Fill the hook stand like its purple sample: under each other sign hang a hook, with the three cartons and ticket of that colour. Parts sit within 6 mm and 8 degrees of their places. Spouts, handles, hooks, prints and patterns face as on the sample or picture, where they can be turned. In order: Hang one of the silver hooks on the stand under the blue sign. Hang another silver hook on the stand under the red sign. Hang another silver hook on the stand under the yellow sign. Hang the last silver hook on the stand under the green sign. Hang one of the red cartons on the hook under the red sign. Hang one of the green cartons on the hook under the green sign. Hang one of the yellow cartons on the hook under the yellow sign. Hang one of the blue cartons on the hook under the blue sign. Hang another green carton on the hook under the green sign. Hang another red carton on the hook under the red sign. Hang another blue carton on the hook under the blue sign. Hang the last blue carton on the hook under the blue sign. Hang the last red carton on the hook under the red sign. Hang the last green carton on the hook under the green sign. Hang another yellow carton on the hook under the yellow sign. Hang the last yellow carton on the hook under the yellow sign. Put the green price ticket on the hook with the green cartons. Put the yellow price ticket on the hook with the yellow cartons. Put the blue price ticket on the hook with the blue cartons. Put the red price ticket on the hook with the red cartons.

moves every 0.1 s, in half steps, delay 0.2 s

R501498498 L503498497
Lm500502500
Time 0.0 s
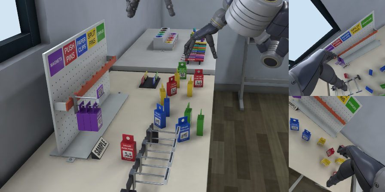C523 R557602584500600500401500516096t515488623i521606624m504606625r487607622l472604602e636605591 L504540494500600500599500484096t515512623i521394624m504394625r487393622l472396602e558529428

Li498500500m500519499r500511501l500502501
Li496500500m500544485r500542494l502524507
Li495500500m501554462r502563467l506554496
Lm502540457r503550448l507560468
Li498500500m502517470l505537455
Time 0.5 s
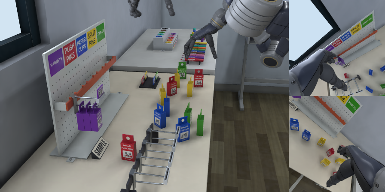C523 R557601584500600500401500516096t515488623i521606624m504606625r487607622l472604602e636604591 L504540494500600500599500484080t515512623i517394624m504440608r488439612l474425609e558529428

Lm501504488l501510466
Lm500501494l500500486
Lt500499500i500501500m500500495r500499495l500499494
L501510490502500501500t500491501i500509501
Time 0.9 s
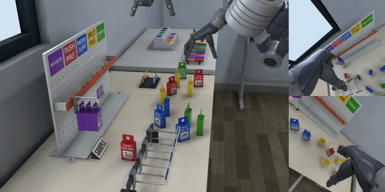C523 R557601584500600500401500516096t515488623i521606624m504606625r487607622l472604602e636604591 L504540494500600500599500484072t515512623i515395624m506457578r490461570l478462563e558529428

L498528475t500486501i500512501
L495548456505500504500t500485501i500515501
L493564444509500505500t500487500i500514500
L492574435510500506500t500487500i500513500
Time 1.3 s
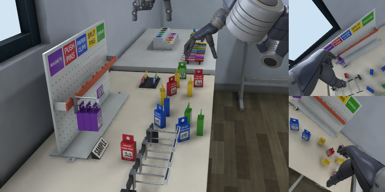C523 R557601584500600500401500516096t515488623i521606624m504606625r487607622l472604602e636604591 L504546490499600501599502484051t515499624i515408625m506457574r490460566l479461560e558534421

L492578433511500509500t500487500i500512500e522572416
Re497498500 L492580433511500509500t500488500i500512500e530574418
L492582433512500508500t500490500i500512500e537582429
L491584434510502506500t500491500i500505500e543586437
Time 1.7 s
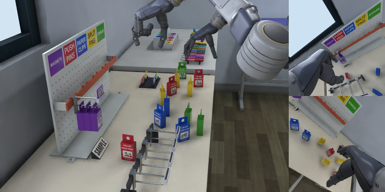C523 R557601584500600500401500516096t515488623i521606624m504606625r487607622l472604602e636604591 L501563476493599509598509485027t515483624i515425625m506457574r490460566l479461560e562550403

L491584434509502508500t500493500i500504500e552578439
L491582434511500509500t500497500i500503500
L492582435511500509500t500497499i500505499
L492584435511500509500t501485496i502516496m500500498r500500498l500500498
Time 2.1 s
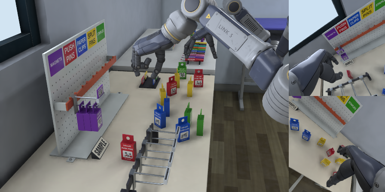C523 R557601584500600500401500516096t515488623i521606624m504606625r487607622l472604602e636604591 L498581462487598517598516485015t515474625i516432625m506457574r490460566l479461560e573568390

L492584435511500509500t500493499i500506499m500500499r500500499l500500499
L491586437511500509500t501487497i501511497m500500497r500500497l500500498e568568482
L491586440512500508500t499508502i498491502m500500502r500500501l500500501e566560488
L493584444510500506500m500500502e559554498
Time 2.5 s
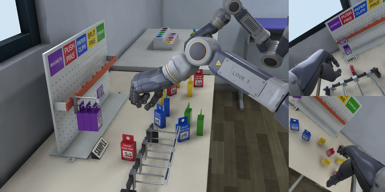C523 R557601584500600500401500516096t515488623i521606624m504606625r487607622l472604602e636605591 L496600448480595525596524486000t516464622i516443623m506457572r490460565l478461559e588585384

L493582449509500508500e551548504
R503500500 L493572462506500505500
L495558478503500503500
L498536490t500501500
